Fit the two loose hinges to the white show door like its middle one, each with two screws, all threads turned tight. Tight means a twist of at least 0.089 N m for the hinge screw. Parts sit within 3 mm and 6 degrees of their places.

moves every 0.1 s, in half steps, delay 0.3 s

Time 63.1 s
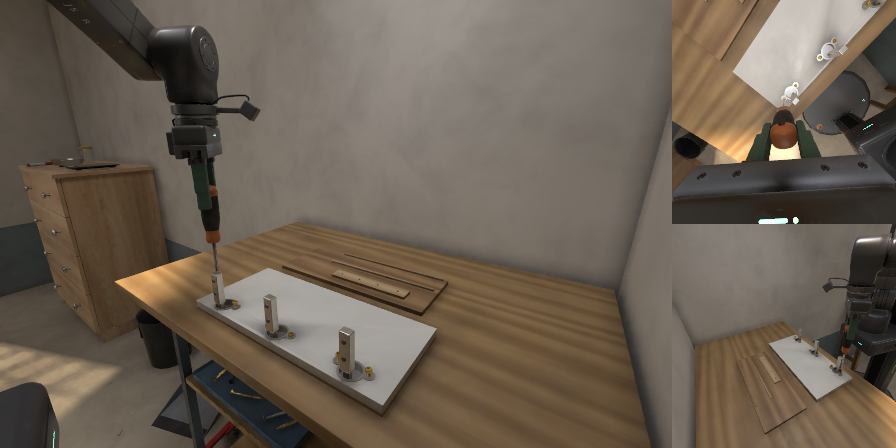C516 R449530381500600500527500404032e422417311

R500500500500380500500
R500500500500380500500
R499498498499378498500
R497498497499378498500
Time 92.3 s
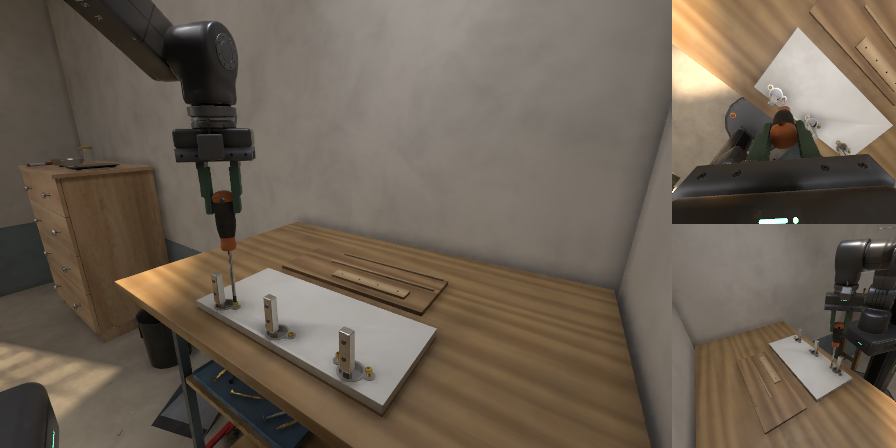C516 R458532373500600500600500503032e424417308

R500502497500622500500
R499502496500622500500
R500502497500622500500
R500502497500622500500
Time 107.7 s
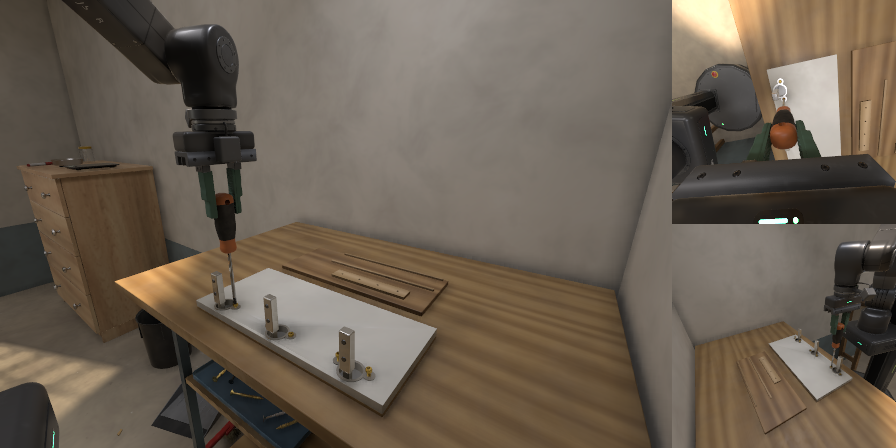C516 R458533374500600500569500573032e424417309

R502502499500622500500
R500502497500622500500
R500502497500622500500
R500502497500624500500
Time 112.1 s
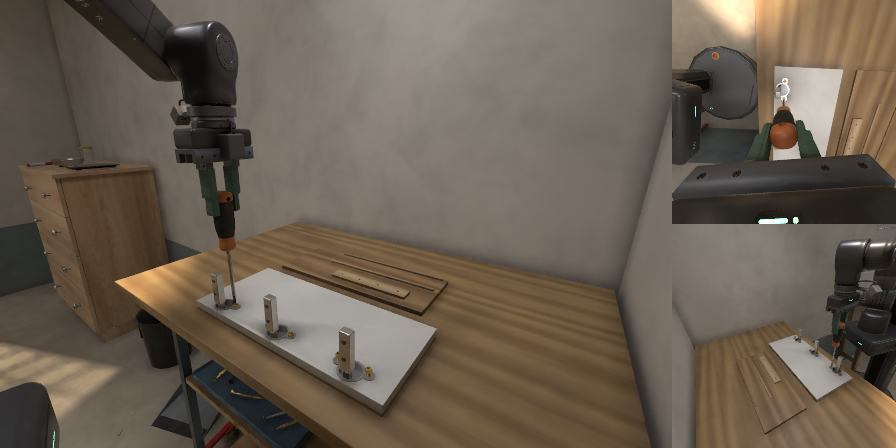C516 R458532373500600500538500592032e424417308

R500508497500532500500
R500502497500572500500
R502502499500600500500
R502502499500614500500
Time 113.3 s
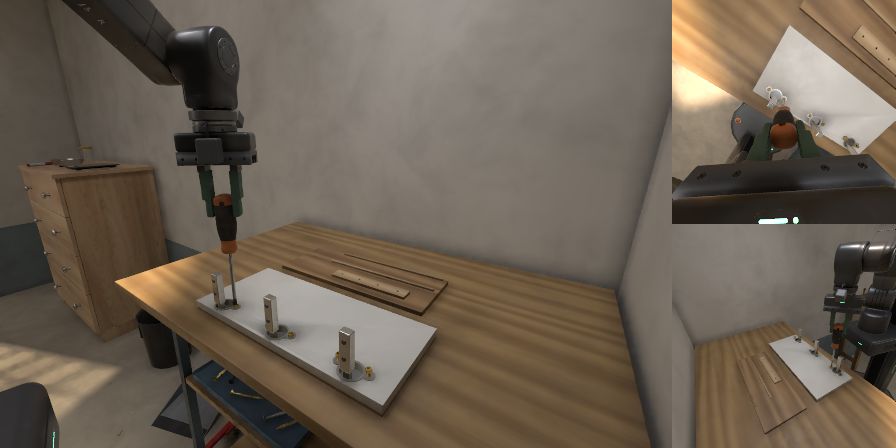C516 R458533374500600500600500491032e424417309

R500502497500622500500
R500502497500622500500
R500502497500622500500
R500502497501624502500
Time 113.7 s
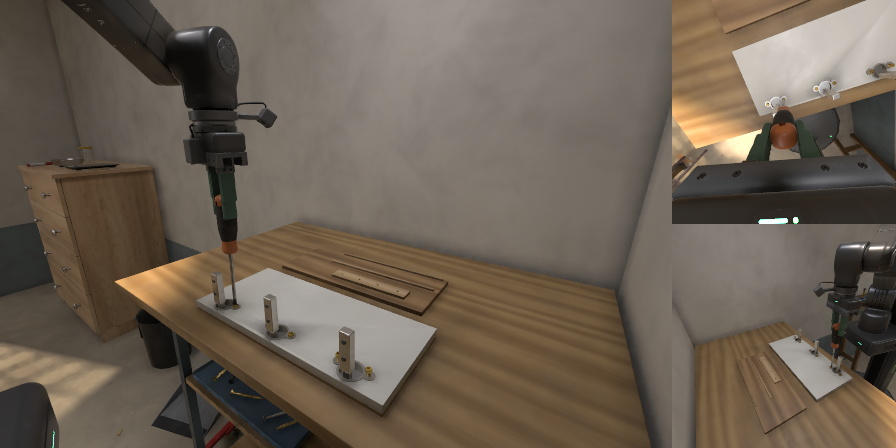C516 R458533373500600500565500424032e424417309

R500502497501624502500
R500502497500622500500
R499502498500622500500
R499502498500622500500
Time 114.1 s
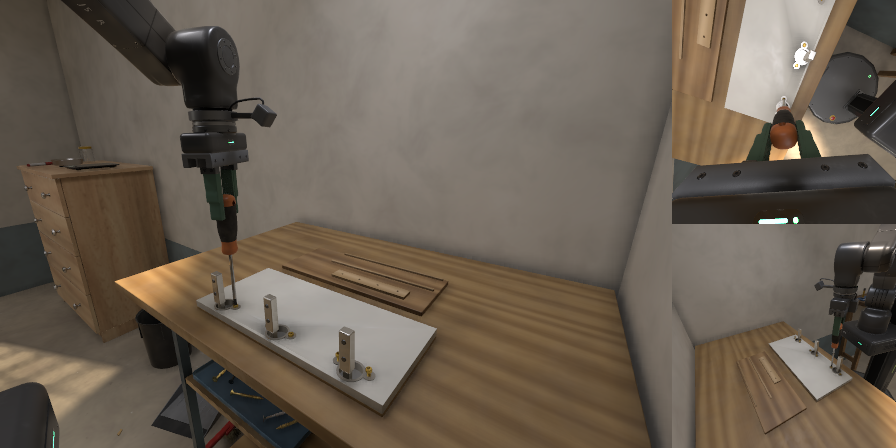C516 R459533373500600500469500405032e424417309

R500502497500622500500
R500502497500614500500
R500502497500574500500
hold
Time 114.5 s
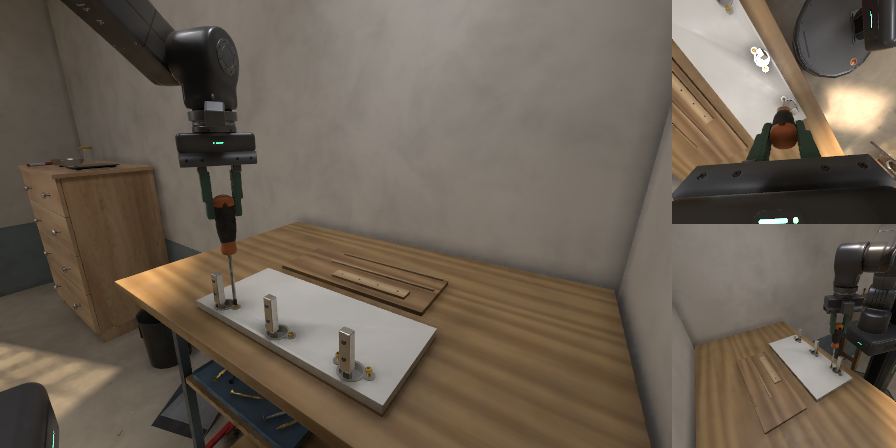C516 R458533373500600500407500464032e424417309

R499502498500506500500
hold
R500500497500502500500
R500496497
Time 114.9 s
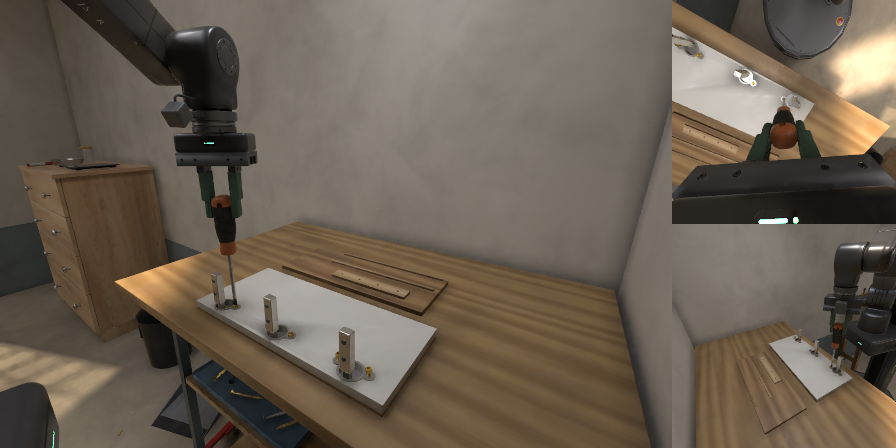C516 R458533373500600500400500506032e424417309

R500490497500496500500
R500488500500464500500
R500494500500428500500
R502498499500402500500
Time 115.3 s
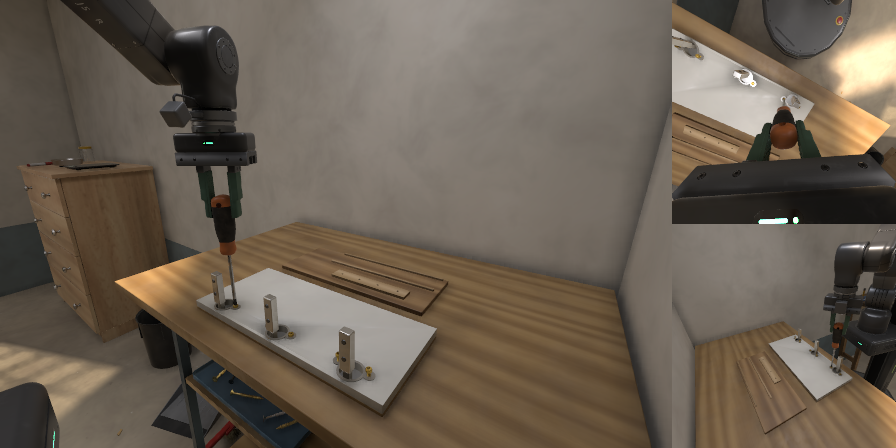C516 R458533373500600500400500507032e424417309

R502500499500388500500
R502498499500382500500
R502498499500380500500
R499498498500380500500
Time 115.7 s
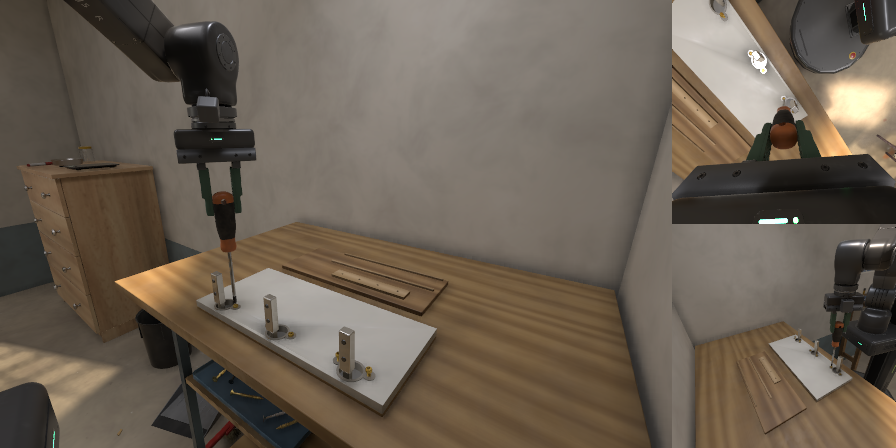C516 R458532373500600500408500461032e424417308

R499500498500388500500
R500506500500430500500
R502512499500478500500
R500510497500518500500
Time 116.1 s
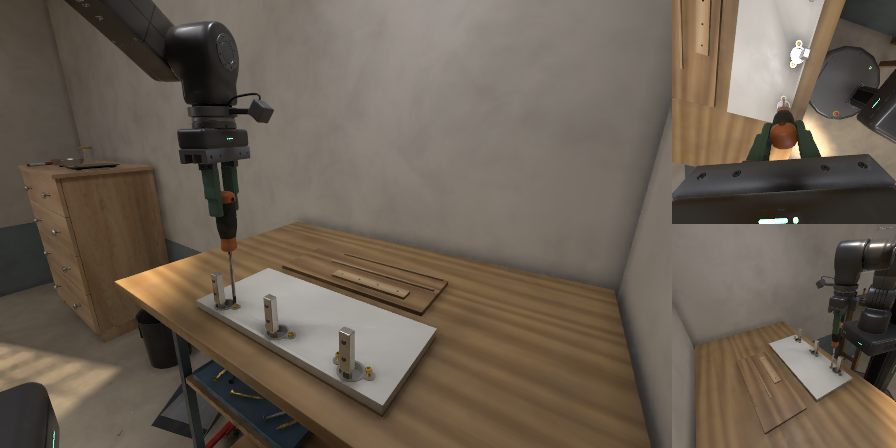C516 R458532373500600500482500402032e424417308

R500502497500548500500
R500502497500582500500
R499502498500608500500
R499502498500620500500
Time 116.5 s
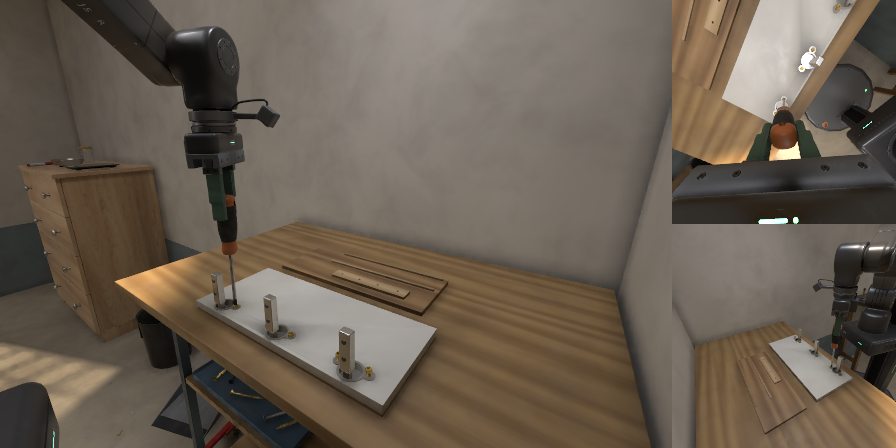C516 R459533373500600500492500400032e424417309

R499502498500614500500
R500502497500574500500
hold
hold
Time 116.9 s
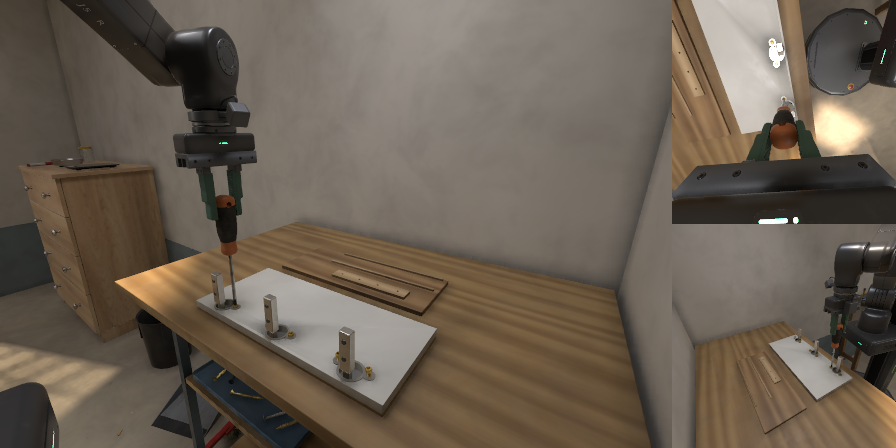C516 R458533373500600500432500427032e424417309

R500502497500504500500
hold
R499500498500500500500
R499498498500496500500
R500492497500496500500
R503484497500492500500
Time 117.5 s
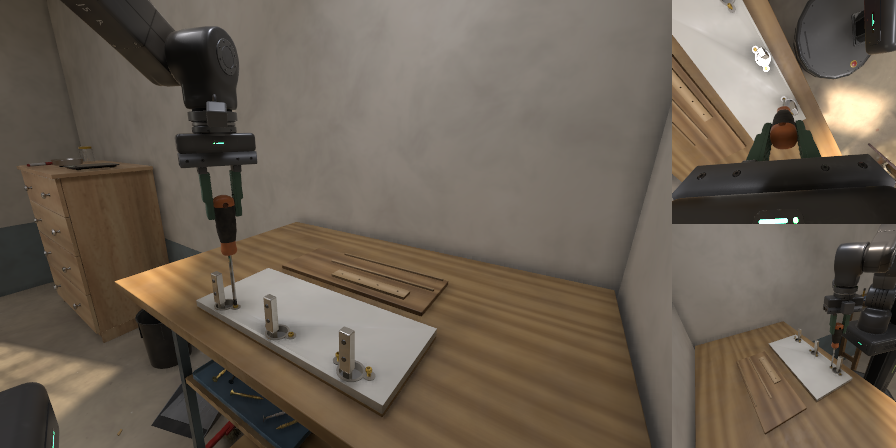C516 R458533373500600500413500452032e424417309

R519476497500462500500
R536472495500426500500
R548474488500402500500
R553480478500394500500
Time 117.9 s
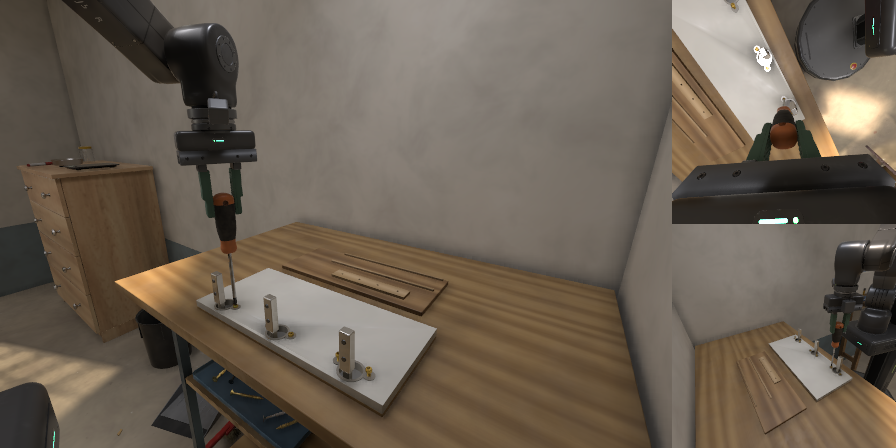C516 R458532373500600500414500449032e424417308

R552488468500390500500
R552494463500388500500
R553498460500388500500
R554498459500388500500
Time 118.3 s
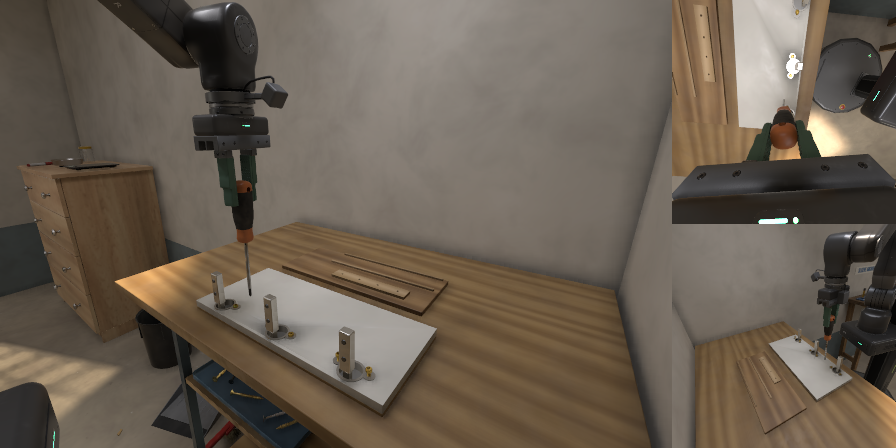C516 R468527371500600500464500407032e426416306

R554498459499388498500
R554498459500390497500
R553498460502390499500
R553498460500388500500
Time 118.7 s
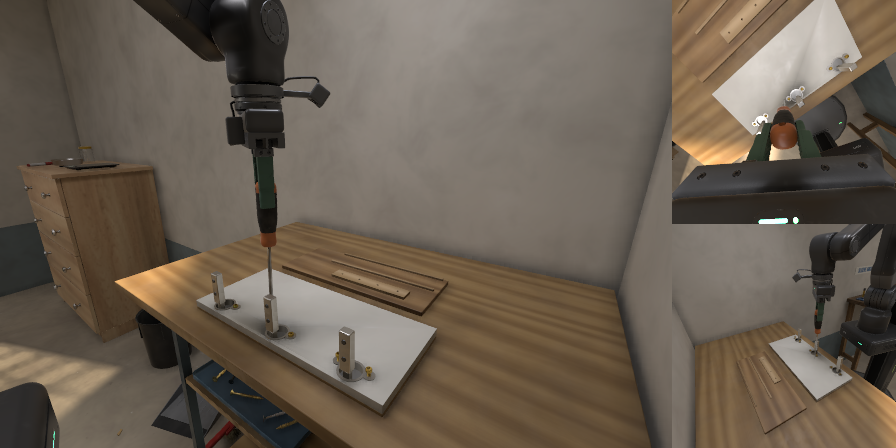C516 R478526363499600500535501406032e429416304

R553500460499388498500
R551500458499388498500
R547498454500388500500
R542498451500392500500
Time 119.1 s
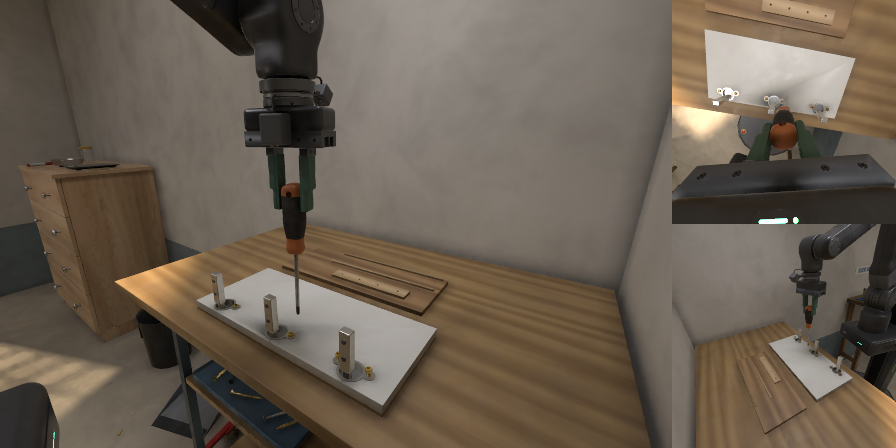C516 R491526354499600501596501473032e433417303

R530498455500410497500
R520498465500430497500
R509498477500456500500
R505500488500476500500
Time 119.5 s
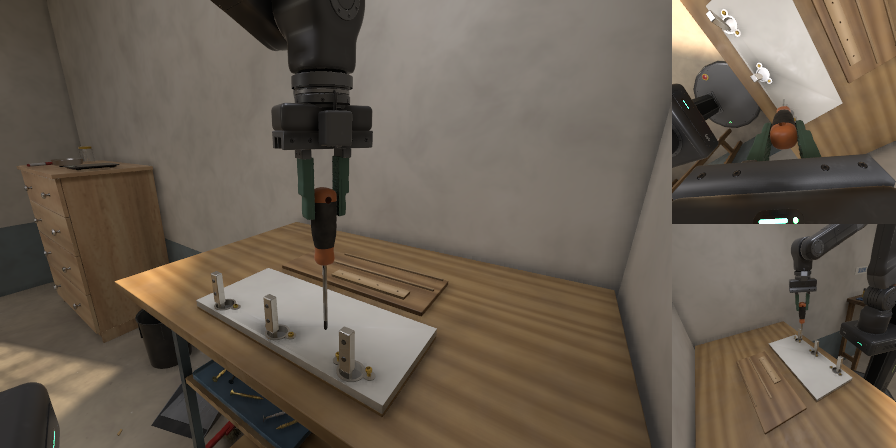C516 R501526346499600500590501543032e437417302

R500500494500490500500
R499498498
hold
hold
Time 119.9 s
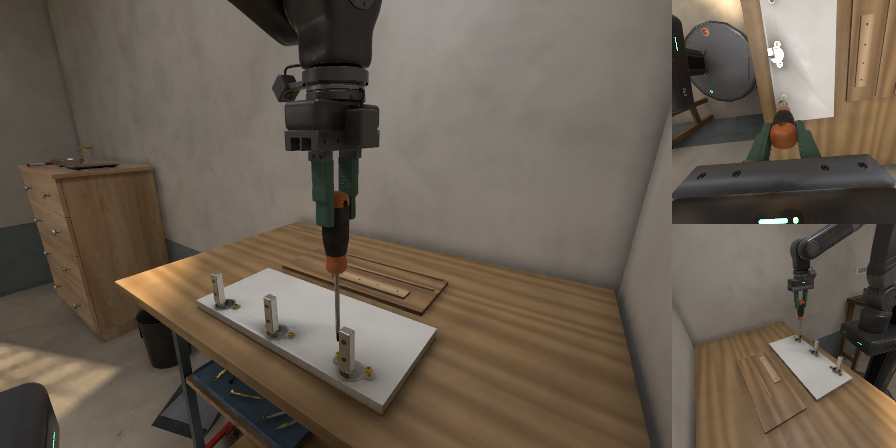C516 R505526339500600500561500579032e437417300

hold
hold
R497500500
hold
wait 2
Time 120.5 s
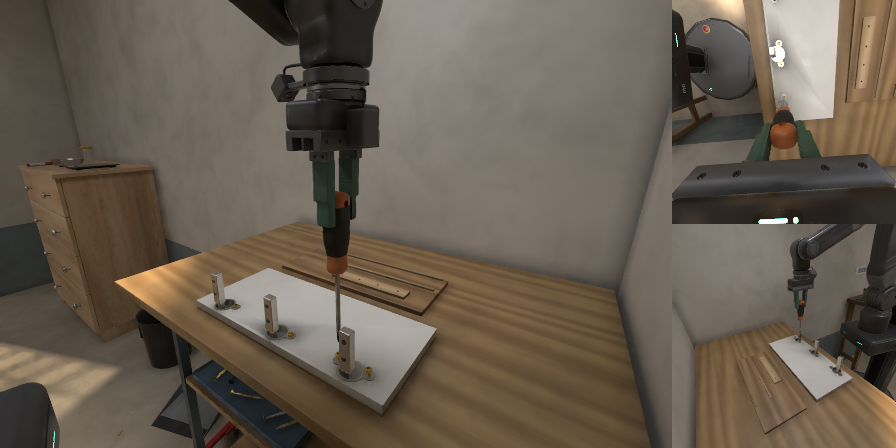C516 R505526339500600500560500580032e437417300

R499508498
R497516500
R497518500
R499516498
R499514498
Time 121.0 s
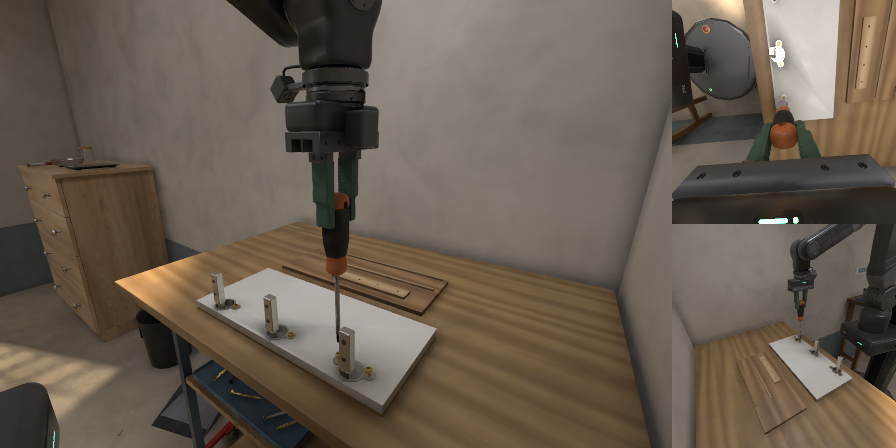C516 R505527339500600500560500580032e438417301

R499512498
R499508498
hold
hold
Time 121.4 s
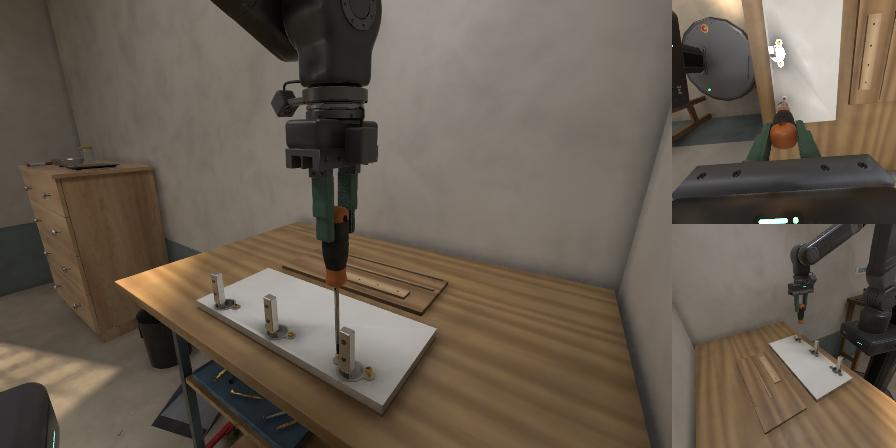C516 R505530339500600500560500580032e439418302

R498502501498524501500
R498502501498554501500
R499502498500584500500
R499502498500608500500
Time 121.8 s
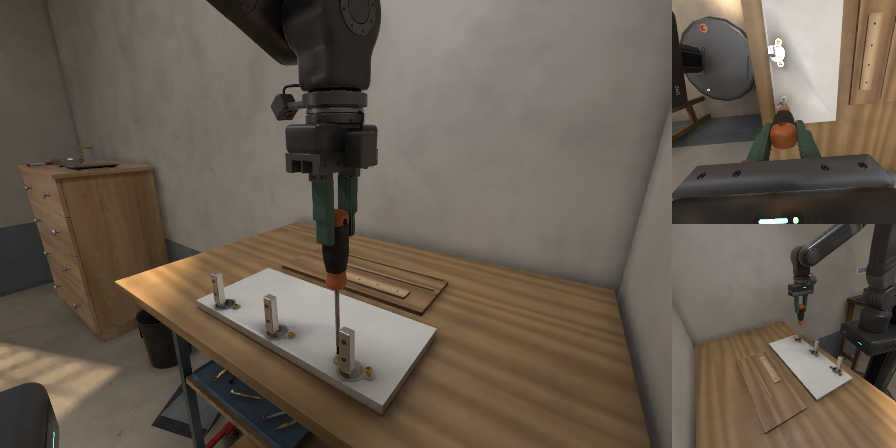C516 R505532339500600501562500578032e440418302

R499502498500620500500
R500502500498622501500
R499502498498620501500
R499502498501620502500
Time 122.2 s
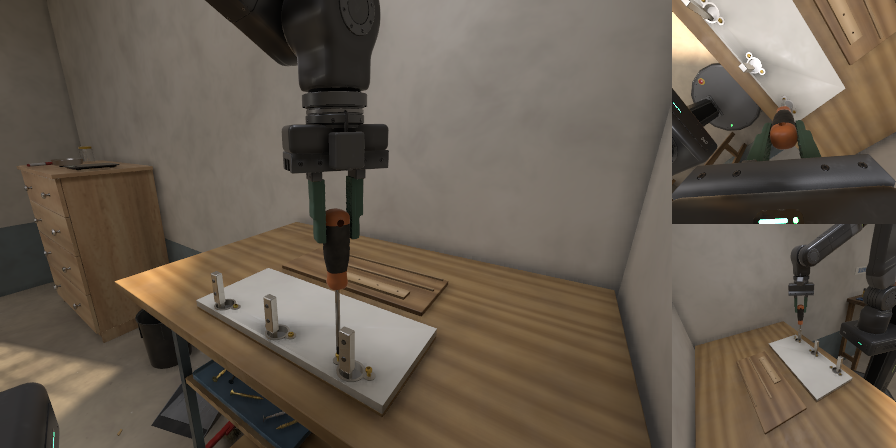C516 R505532339500600500597500523032e440418302

R499502498501622502500
R499502498501622502500
R499502498501622502500
R499502498501622502500
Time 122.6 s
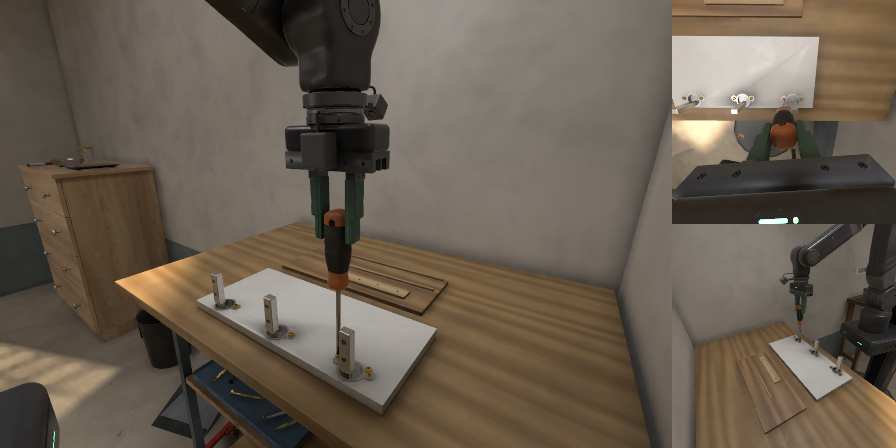C516 R505532339501600500585500448032e440418302

R499502498501622502500
R499502498501620502500
R497502500500620500500
R497502500500622500500
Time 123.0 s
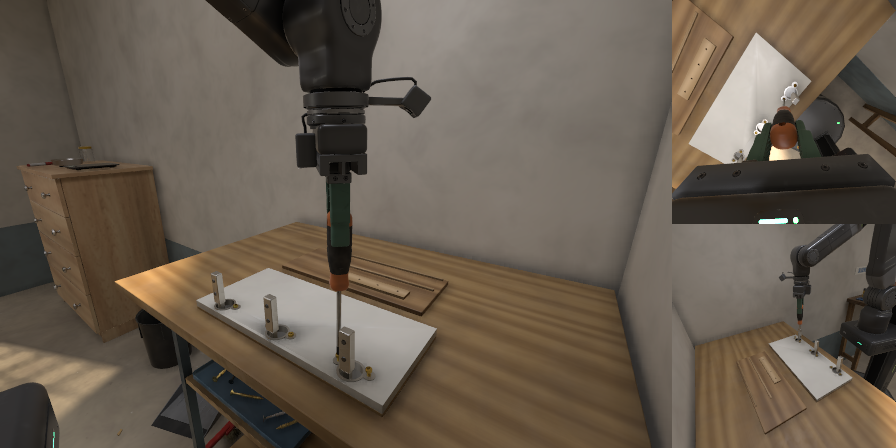C516 R505532339500600500501500400032e440418302

R496502498501622502500
R497502497501622502500
R497502500501622502500
R497502500500622500500
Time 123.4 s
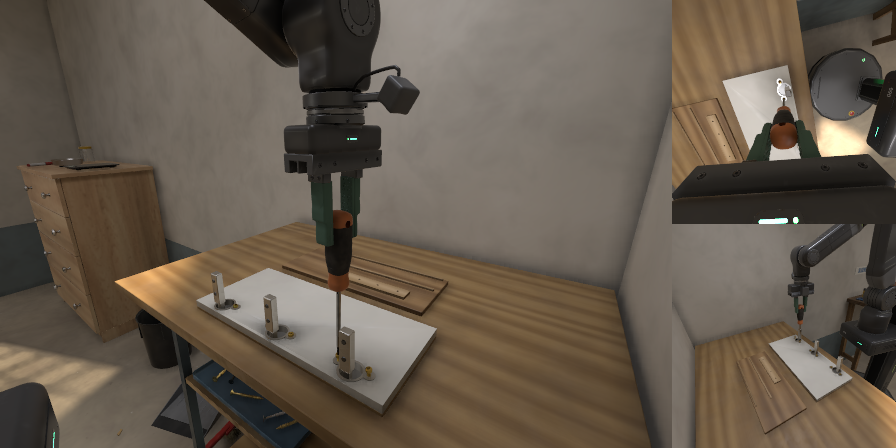C516 R505532339501600499430500429031e440418303

R497502500500620500500
R497502500500612500500
R497502500501572502500
R499502498500528500500
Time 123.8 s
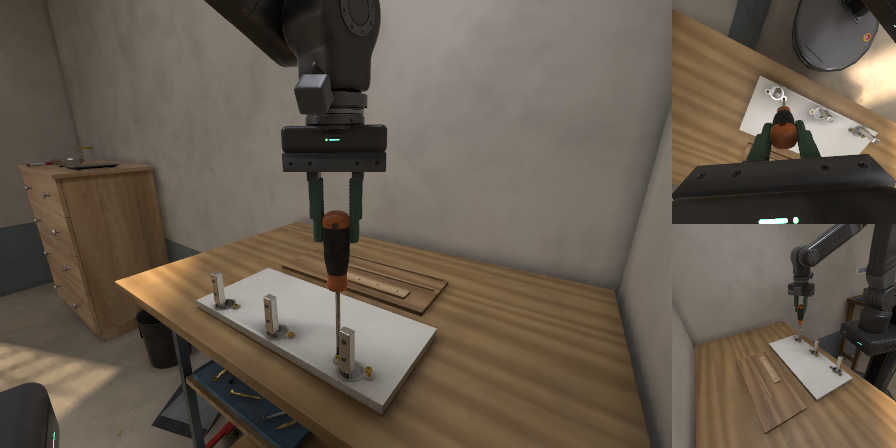C516 R505532338500600500402500522031e440418302

hold
hold
hold
R499496498
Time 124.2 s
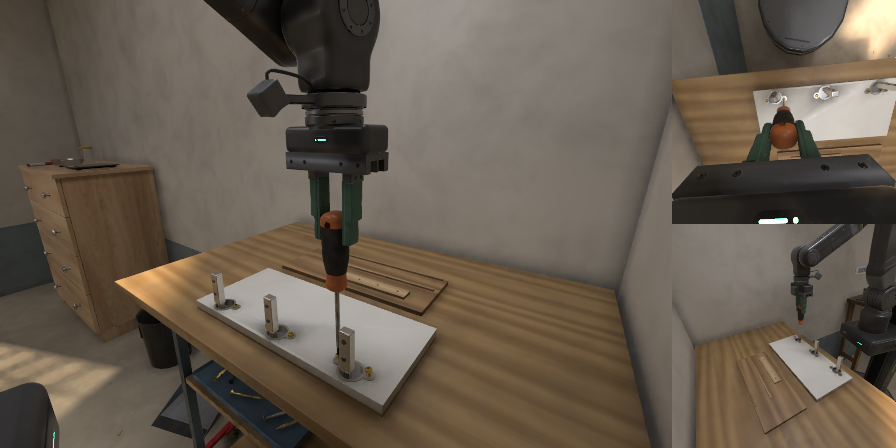C516 R504532338500600500420500560031e440418302

R499490498500494500500
R499490498500464500500
R500494500500428500500
R500498500500402500500
R502498499500388500500
R500498497500382500500
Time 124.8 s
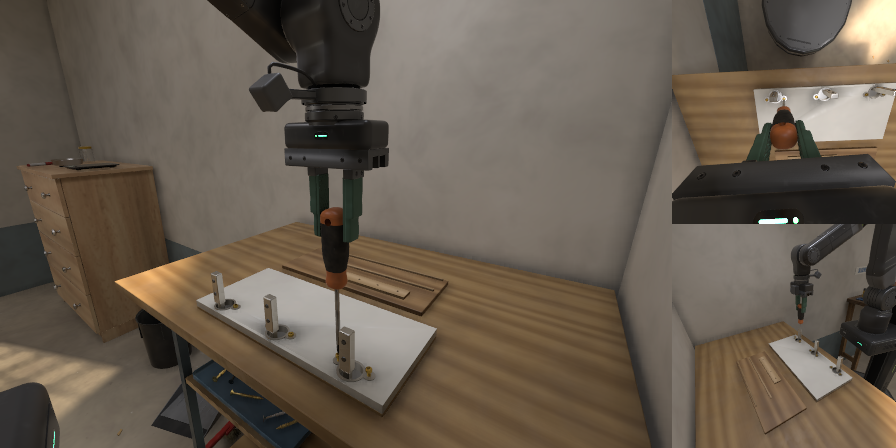C516 R504531338500600500414500551031e439417302

R500498500500380500500
R500500500500380500500
R500500500500380500500
R500498500500380500500
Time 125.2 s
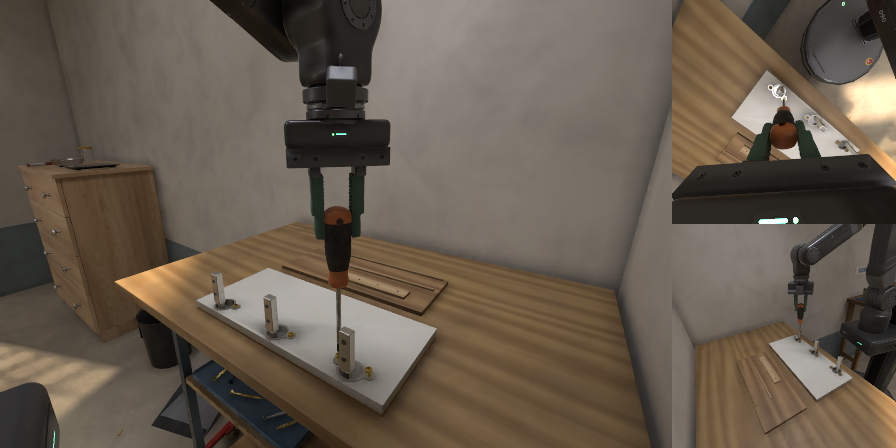C516 R505530338500600500403500474031e439417302

R498498501500380500500
R497498500500380500500
R497500500500380500500
R499498498500380500500
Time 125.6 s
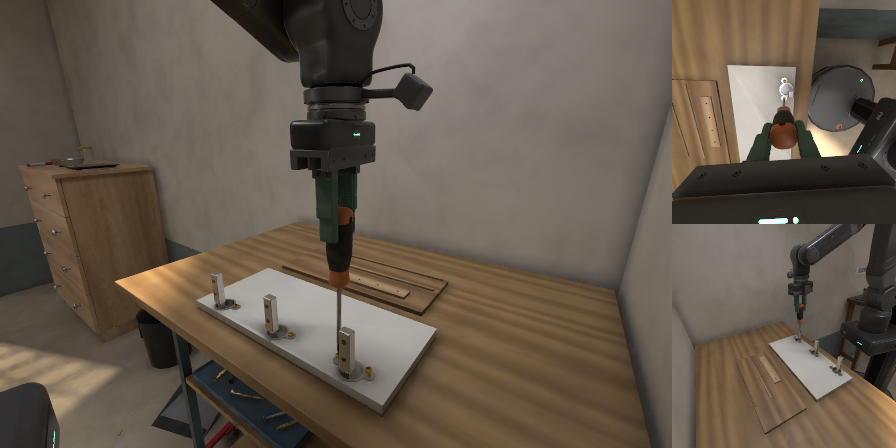C516 R505531339500600500460500409031e439418302

R500498500500380500500
R498498501500380500500
R497500500499378498500
R497500500499378498500
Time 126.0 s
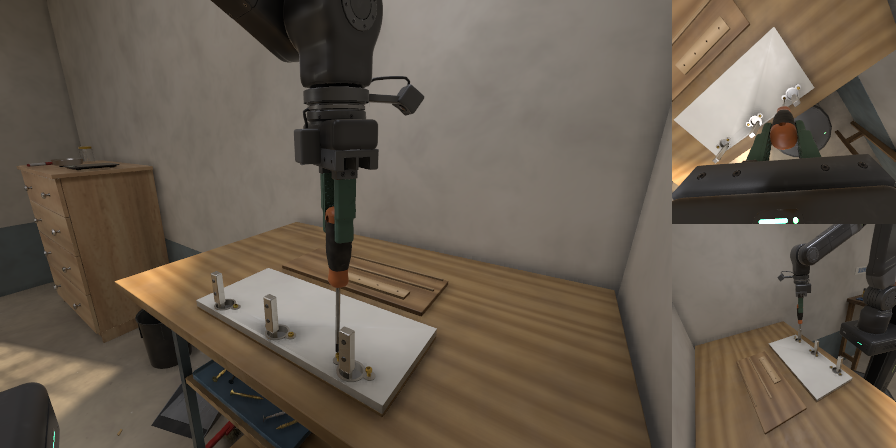C516 R505531339500600500536500407031e439418302

R497498500500380500500
R499498498500380500500
R499498498500380500500
R496498498500380500500
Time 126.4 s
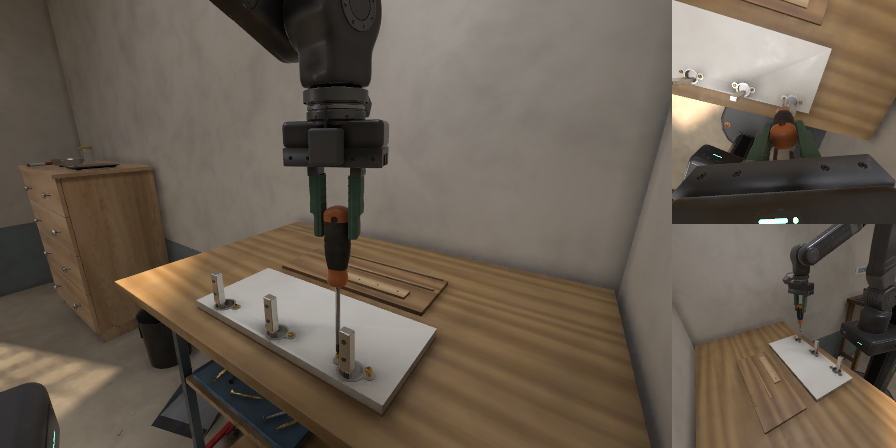C516 R505531339500600500598500482031e439418302

R496500498500388500500
R499506498500430500500
R499510498500480500500
R500508500500532500500
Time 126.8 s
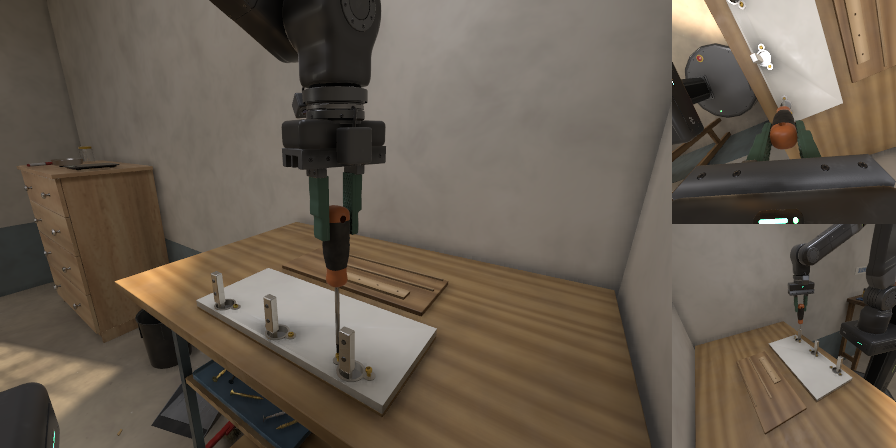C516 R505531339500600500583500556031e439418302

R499502498500570500500
R500502500500598500500
R500502500500614500500
R500502500501622502500
